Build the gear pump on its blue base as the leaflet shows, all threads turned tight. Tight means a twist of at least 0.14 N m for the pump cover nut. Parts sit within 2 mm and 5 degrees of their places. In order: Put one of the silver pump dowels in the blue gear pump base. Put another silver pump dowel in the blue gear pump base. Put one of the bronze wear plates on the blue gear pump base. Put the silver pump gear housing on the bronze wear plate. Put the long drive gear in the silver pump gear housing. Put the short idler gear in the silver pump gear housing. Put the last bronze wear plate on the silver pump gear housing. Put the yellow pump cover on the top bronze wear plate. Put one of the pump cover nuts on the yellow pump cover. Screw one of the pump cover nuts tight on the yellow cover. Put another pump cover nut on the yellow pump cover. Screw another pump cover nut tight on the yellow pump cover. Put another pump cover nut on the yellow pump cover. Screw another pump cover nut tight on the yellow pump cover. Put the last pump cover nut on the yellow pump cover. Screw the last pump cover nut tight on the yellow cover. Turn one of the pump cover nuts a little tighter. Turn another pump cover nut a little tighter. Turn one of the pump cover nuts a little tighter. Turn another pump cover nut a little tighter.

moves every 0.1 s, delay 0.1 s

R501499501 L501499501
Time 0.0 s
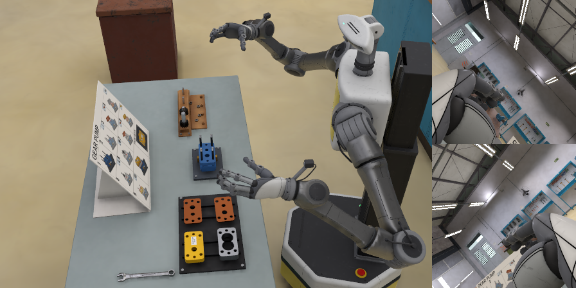C541 R508744673477498403407470522104t509490633i525612635m507613635r489613631e588820748 L510748505424486563560523577104t509510633i525388635m507387635r489387631e633812479

R501498501 L501497501
R501494500e500495499 L501493501e499495500
R502488500e500489499 L502487500e500489500
R502482500e500483499 L502482500e500483501
R502477501e499479500 L502477500e499478499
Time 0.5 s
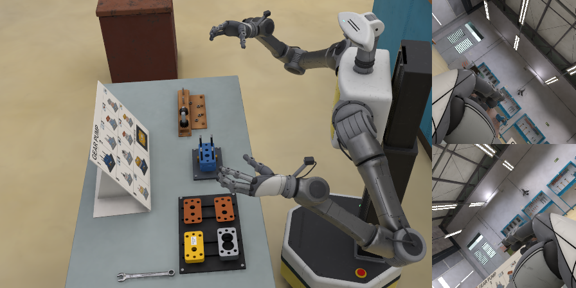C541 R508738672477498403407470522104t509490633i525612635m507613635r489613631e588815748 L510742505424486563560523577104t509510633i525388635m507387635r489387631e633808479

R501472501e497474501 L501472501e498474497
R501473501e498475501 L501473501e498475498
R501475501e499476501 L501475501e498476499
R501477501e500478500 L501476501e499478500
R502477500e500478500 L502477501e499478500
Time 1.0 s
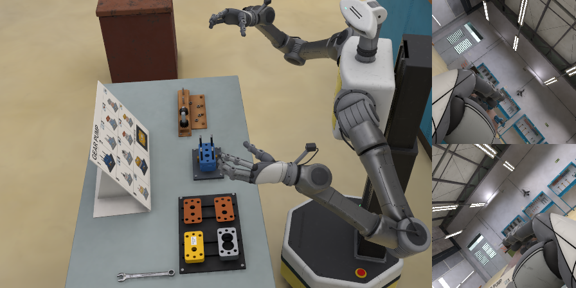C541 R508725673477498403407470522104t509490633i525612635m507613635r489613631e587802749 L509729505424486563560523577104t509510633i525388635m507387635r489387631e632795478

R502477500e500478500 L502477501e499479500
R501477501e499478500 L502477500e499479500
R501478501e500479499 L501478500e498479500
R501478501e500479499 L501478501e499478500
R502478500e500479499 L501477501e499478500
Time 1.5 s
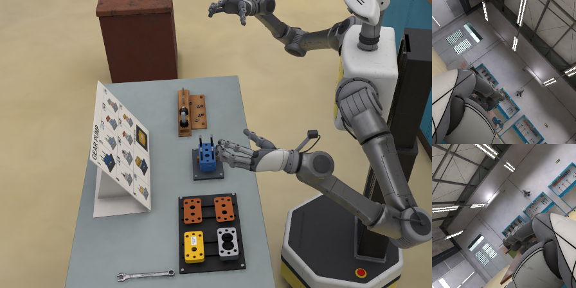C541 R508715673477498403407470522104t509490633i525612635m507613635r489613631e587791749 L509719505424486563560523577104t509510633i525388635m507387635r489387631e632784478

R502477500e500479499 L502477501e499478500
R502477501e500478500 L502476500e499478500
R501477501e500478500 L501477500e499478500
R501476501e500477500 L501476501e498478499
R501477500e500478499 L501477501e499479500
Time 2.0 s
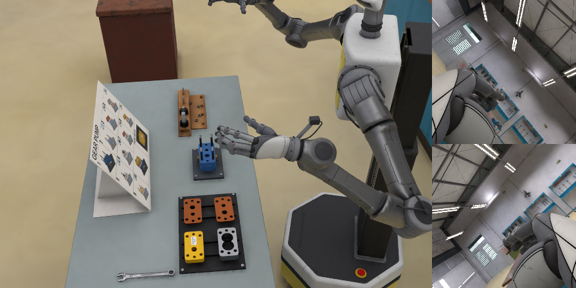C541 R508703673477498403407470522104t509490633i525612635m507613635r489613631e587779749 L509707505424486563560523577104t509510633i525388635m507387635r489387631e632772478

R502478501e501479499 L502478501e499479501
R502481501e502481498 L502481501e500481502
R502485501e502486498 L502485501e500485502
R501492500e501492498 L501490500e499491501
L501496500e499497500
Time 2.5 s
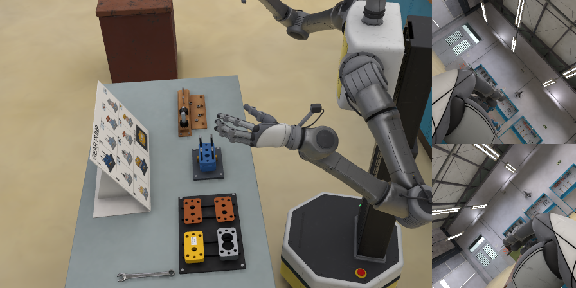C541 R508695673477498403407470522104t509490633i525612635m507613635r489613631e588771748 L510699505424486563560523577104t509510633i525388635m507387635r489387631e633764479

hold
hold
R502498501
hold
B501502504
B504509516
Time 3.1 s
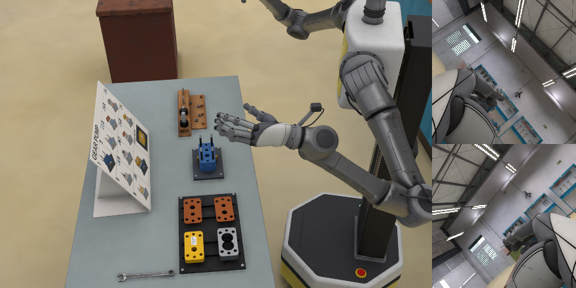C541 R508695672478498402407470521104t509490633i525612635m507613635r489613631e587771748 L510699504423486563559524577104t509510633i525388635m507387635r489387631e633764479

B509520534
B513530550
B516536561
B516538564
B515535560
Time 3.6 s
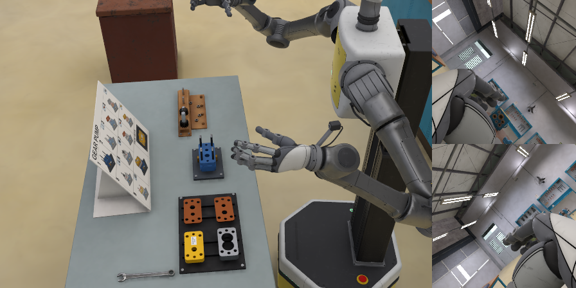C541 R490695635495499400405470505104t509490633i525612635m507613635r489613631e556771724 L521699470414486549545523586104t509510633i525388635m507387635r489387631e648764467

B512528548
B509518532
hold
hold
hold
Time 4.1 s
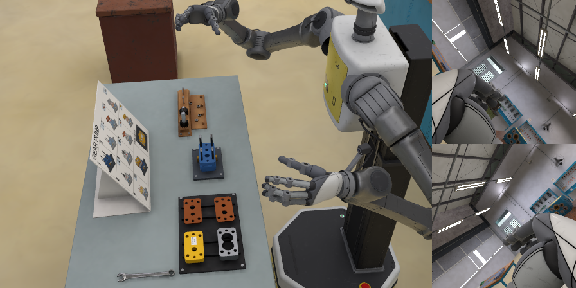C541 R484695614505498400405470496104t509490633i525612635m507613635r489613631e541771709 L531699453409486540536523590104t509510633i525388635m507387635r489387631e657764462

hold
hold
hold
L501499500
hold
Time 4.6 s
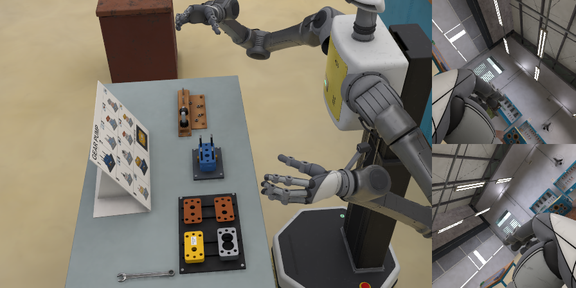C541 R484695614505498400405470496104t509490633i525612635m507613635r489613631e541771709 L531699453409486540536523590104t509510633i525388635m507387635r489387631e657764462

hold
hold
hold
Ri499500500m500497500
Ri497500500m499479497r499486501
Ri494500500m499449481r499458493
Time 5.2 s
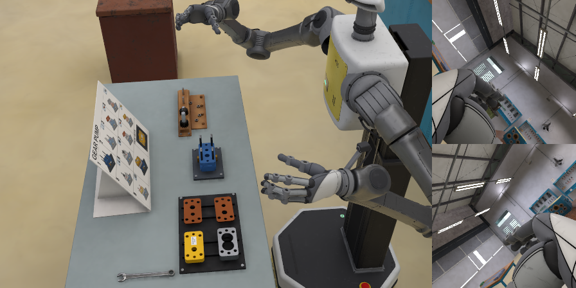C541 R484695614505498400405470496104t509490633i524612635m506610635r489613631e541771709 L531699453409486540536523590104t509510633i525388635m507387635r489387631e657764462

Ri493500499m500442455r500436464
Rm501461452r501450445
Rm501486467r502476455
hold
Rm500500496r501499493
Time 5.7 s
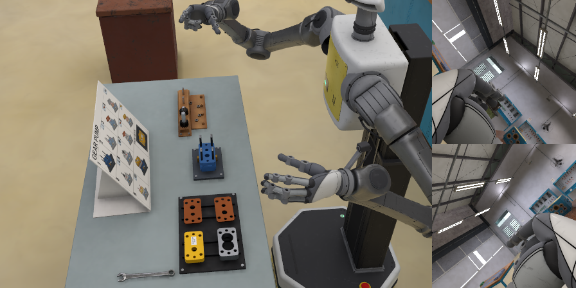C541 R484695614505498400405470496074t509490633i517612634m506547582r489543577e541771709 L531699453409486540536523590104t509510633i525388635m507387635r489387631e657764462

Rr500500494
Rm500500499
hold
Rt500503501i499497501
R502503499503500497500t501506501i500490502
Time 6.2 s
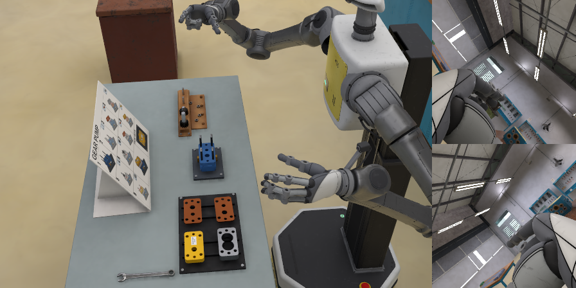C541 R484695614505498400405470496073t509490633i516612634m506547580r489543571e541771709 L531699453409486540536523590104t509510633i525388635m507387635r489387631e657764462

R504509497508500493500t502509500i500487501
R507517495514501488500t502510500i500487500
R509524493520502483500t502510500i500490500
R510528491525504480500t502510500i500490500
R510532488528506478500t502510500i500490500
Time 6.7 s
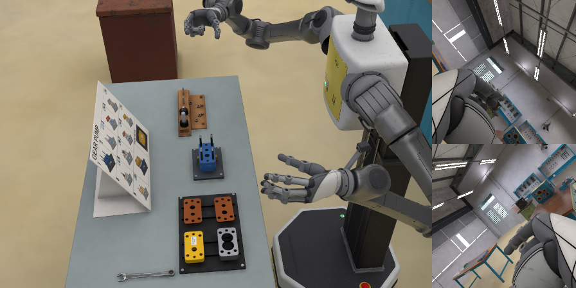C541 R487706610505523403400496494048t511506634i516592635m506547580r489543571e539755719 L531699454409486540536523590104t509510633i525388635m507387635r489387631e657764462

R510534488529509478500t502510500i500489500
R510535487530512478500t502510500i500489500
R510534487530514479500t502510500i500489500e462448473
R511534487530516481500t502508500i500489500
R511534486529517483500t501507500i500493500
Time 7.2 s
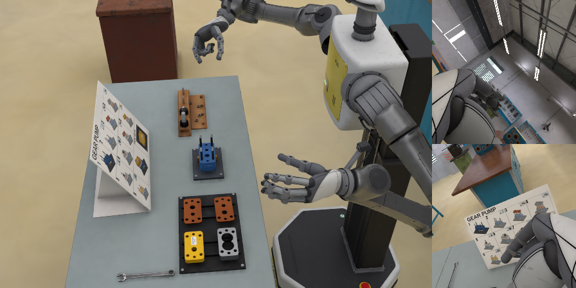C541 R491725605504561420407530519026t514520634i517577635m506547580r489543571e523728712 L531699453409486540536523590104t509510633i525388635m507387635r489387631e657764462

R512535485529519484500t501508500i500495500e462454445
R512535484529521486500t502509500i500496500e467446441
R512536484530522488500t500503499i500493498e472444435
R511536485529523490500t500499500i500499500e478450428
R511536485528524493500t500500501i499500500e483460423
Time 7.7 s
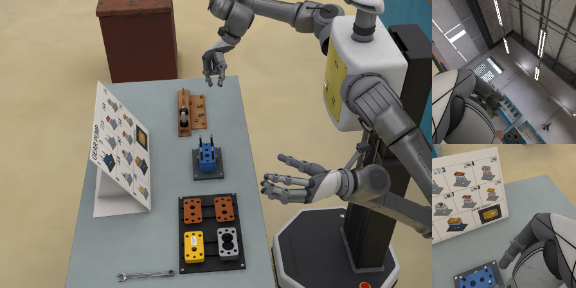C541 R496745598502591458432532566012t515530634i517567635m506547580r489543571e506703683 L531699453409486540536523590104t509510633i525388635m507387635r489387631e657764461

R511535486526524495500t500502501e489470423
R510532487524522497500t501504500e495477427
R508525490518517499500t501511497i502489497m500500499r500500499e499486443
R506518494512512500500t500501500i500501500e502490458
R504510498507507500500t500503500i500498500m501500500r500501500e502493476
